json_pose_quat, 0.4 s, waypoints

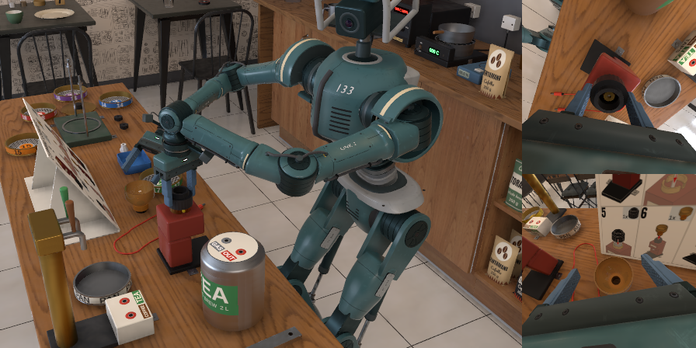R 557 -272 120, 74 35 -57, 42 -91 -1, 110. L 541 -2 187, 1 -1 -100, 95 30 1, 60. Base. Camera 961 1170 934, -42 -77 -49, -88 47 1
{"right": {"position": [0.557, -0.272, 0.120], "rotation": [0.103, -0.867, -0.187, -0.450], "gripper": 0.110}, "left": {"position": [0.541, -0.002, 0.187], "rotation": [0.005, 0.591, 0.807, 0.000], "gripper": 0.060}, "base": [0.000, 0.000, 0.000]}

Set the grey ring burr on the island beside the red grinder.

{"right": {"position": [0.550, -0.228, 0.137], "rotation": [0.116, -0.862, -0.215, -0.445], "gripper": 0.065}, "left": {"position": [0.498, 0.018, 0.217], "rotation": [0.007, 0.690, 0.724, -0.001], "gripper": 0.049}}
